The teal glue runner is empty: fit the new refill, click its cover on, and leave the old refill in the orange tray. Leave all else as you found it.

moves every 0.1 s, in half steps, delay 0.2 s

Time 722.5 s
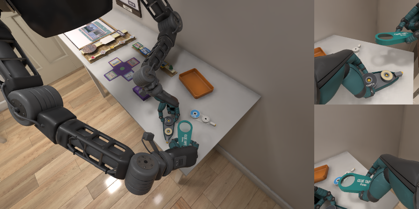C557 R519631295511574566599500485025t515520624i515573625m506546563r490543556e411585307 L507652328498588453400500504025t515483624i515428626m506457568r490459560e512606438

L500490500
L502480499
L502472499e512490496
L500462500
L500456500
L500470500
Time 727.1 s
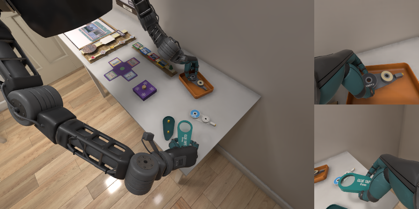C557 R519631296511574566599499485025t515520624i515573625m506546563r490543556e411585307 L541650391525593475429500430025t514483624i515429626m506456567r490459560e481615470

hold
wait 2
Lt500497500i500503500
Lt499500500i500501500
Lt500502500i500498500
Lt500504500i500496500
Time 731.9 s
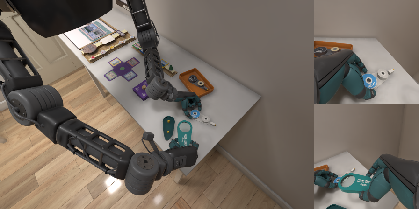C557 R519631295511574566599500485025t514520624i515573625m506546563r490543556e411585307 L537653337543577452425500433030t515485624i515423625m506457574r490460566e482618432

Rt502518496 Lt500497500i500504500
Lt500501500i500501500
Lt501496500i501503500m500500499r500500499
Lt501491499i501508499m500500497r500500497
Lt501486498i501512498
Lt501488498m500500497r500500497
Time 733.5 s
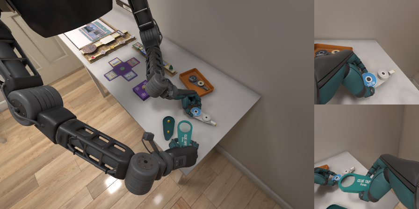C557 R519631295511574566599500485025t515520624i515573625m506546563r490543556e411585307 L537647337543577452425500434024t515481624i515427625m507457565r490459557e487617433

L487478485498538501500e513498535
L486488483498540501500e512498538
L484492484500540500500
L484494484499540498500
L486498483497540500500
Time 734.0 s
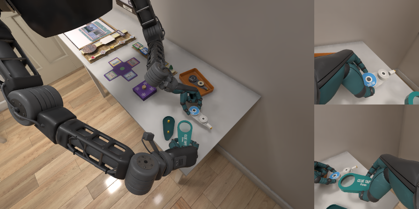C557 R519631295511574566599500485025t515520624i515573625m506546563r490543556e411585307 L533641333526577441409499459025t515481624i515427625m506456563r490458556e491616441

L486500483498540501500
L484500482500540500500
L486500480500540500500e539482524
L486504480497540500500e542480521
L486506480498540501500e540478518
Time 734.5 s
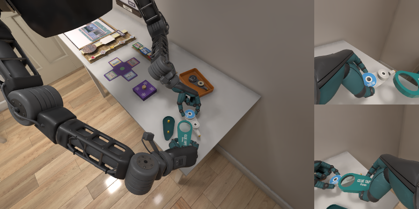C557 R519631295511574566599500485025t515520624i515573625m506546563r490543556e411585307 L528640329504577436400500493025t515481624i515427625m506456563r490458556e499613449

L482512478500538500500e534480510
L481518477500532500500
L480526480500526500500
L487518485498516501500
hold
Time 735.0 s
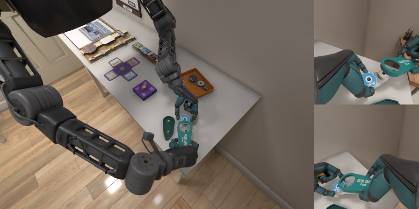C557 R519631295511574566599499484025t515520624i515573625m506546563r490543556e411585307 L523644323484577438403500524025t515481624i515427625m506456563r490458556e506609450

L499500498
hold
hold
hold
L480502510
L460506519497498502500
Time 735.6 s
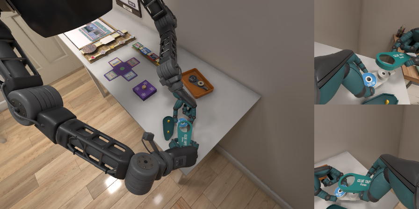C557 R519631295511574566599500485025t515520624i515573625m506546563r490543556e411585307 L521645322481576439404499529025t515481624i515427625m506456563r490458556e507609450

L444508528497496502500
L445508527497494502500
L455510523497496502500e476510522
L466516517
L483516510
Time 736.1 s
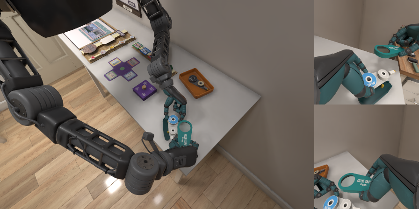C557 R519631296511574566599500485025t515520624i515573625m506546563r490543556e411585307 L509647327481575436404498526025t515481624i515427625m506456563r490458556e499612456

L492512503t503487498m500499500r500499500
L499510498
L500514500
L500516500
L500516500
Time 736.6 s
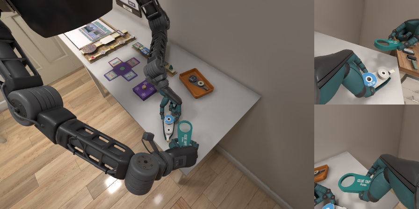C557 R519631295511574566599500485025t515520624i515573625m506546563r490543556e411585307 L507650329481574436404498527025t516481624i515427625m506455563r490457556e498613457

L500510500
L500504500
Lt500486498i501512498
hold
hold
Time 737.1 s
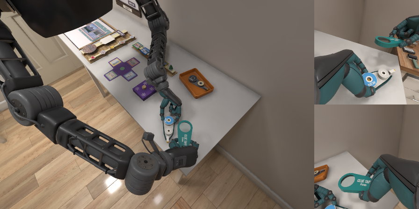C557 R519631295511574566599500485025t515520624i515573625m506546563r490543556e411585307 L507652329481574436404498527025t516482625i516428625m506455563r490457556e497613457

Lt500492499i500507499
Lt501499500i500501500
Lt501502500i500498500
Lt501503500i500496500
Lt500507500i500491500m500501502r500501501
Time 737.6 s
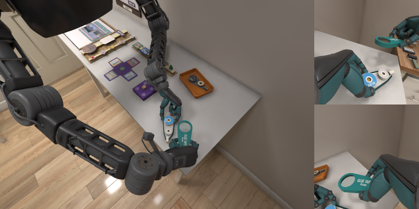C557 R519631295511574566599500485025t515520624i515573625m506546563r490543556e411585307 L507652329481574436404499527028t516483625i516427625m506455563r490457556e497613457

Lt500508500i500490500m500501505r500501505
Lt499506500m500502507r500501505
Lt499502500m500501507r500501505
Lm500500506r500501505
Lr500501504
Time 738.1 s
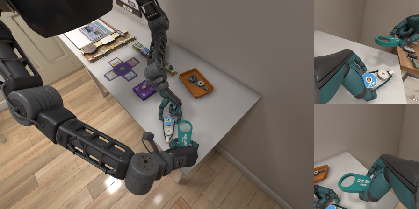C557 R519631295511574566599500485025t515520624i515573625m506546563r490543556e411585307 L507653329481574436404498527040t515491625i516416625m506457570r490458561e497613457

L501492502502500499500m500500502r500501503
L499472506504498499500m500500501
L500454510510494497500
L500454520521490495500
R499506508 L499464526529486492500
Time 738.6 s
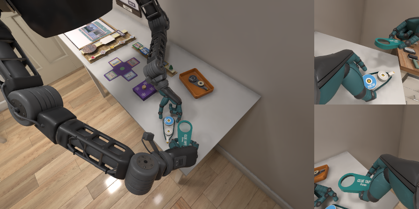C557 R519631296511574566599500485025t515520624i515573625m506546563r490543556e411585307 L507648330483576438403498525040t515491625i516416625m506457574r490460566e498613457

R497524530498498501500 L498472531531484492500e502502472
R493540549497494500500e483524510 L497478534533484494500
R492550565497492500500 L501480539531484495500i499500500
R494548563499494498500 L499484533525486497500
R492544557499496498500 L500490520516492498500
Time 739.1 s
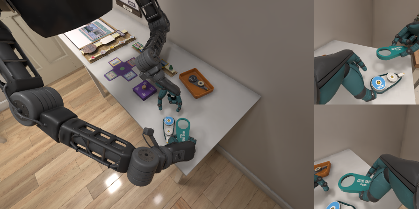C557 R518638304509575565599499488025t515520624i515573625m506546563r490543556e408590309 L508641339495591458401499511040t515491625i515416625m506456574r490460566e498614451

R494534543499496498500
R497518524
R500506507
hold
hold
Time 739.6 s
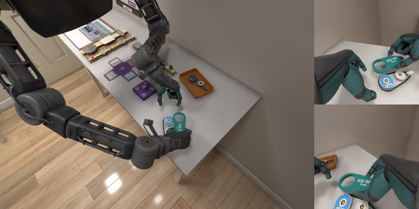C557 R517645313508576565600498490025t515520624i515573625m506546563r490543556e406595313 L508640342497593464400500507040t515491625i515416625m506456574r490460566e497614449

hold
R484502502500498500500 Lt500493500i500510500
R468504503 Lt500490500i500512500
R454508504500496500500 Lt500490500i500512500
R454508504500496500500 Lt500490500i500512500
R465512503 L500500500t500491500i500510500
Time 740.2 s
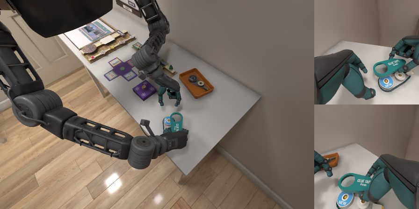C557 R512646313507576565600498492025t515520624i515573625m506546563r490543556e400597312 L508640341497593464400499507026t515483625i515426625m506457574r490460566e497614449

R477514502 L499500496t500490500i500506500
R488512501 L498502477t500498499i500503499
R496510498 L497502455t500494498i501508498m500500499r500500499
R500510497 L497504441500498500500t500498499i500503499m499500500r500500501
R502512499 L496504439t501493499i501506499m500500499r500500499
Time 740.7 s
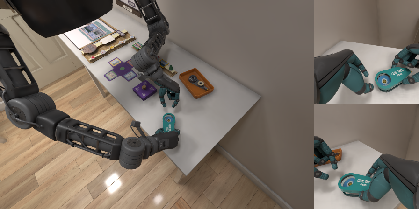C557 R506649314506576565600498493025t515520624i515573625m506546563r490543556e395599312 L507640337497593464400499507011t515473624i515437625m507457574r490460565e497615445

R500514500 L496510439500498500500t501490498i501507498m500500497r500500497
R498514501 L496516444500498500500t501489497i501509497r500500497
L497524458t499504501i499494501m500500502r500500502
L498528477i498491503m500500502r500500503
R501502502 L500522493t499508503m500500502
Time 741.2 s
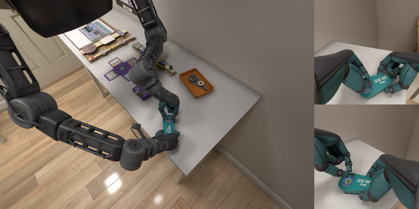C557 R506651313506576565600498493025t515520624i515573625m506546563r490543556e396599313 L507643323497593464400499505000t516462622i517446622m506457571r490460563e493615431

L499508498t500503501m500500501
Li500499500
Rt500518496
hold
R498502501 L501504502e506498501
R498504501 L501510502e506498501
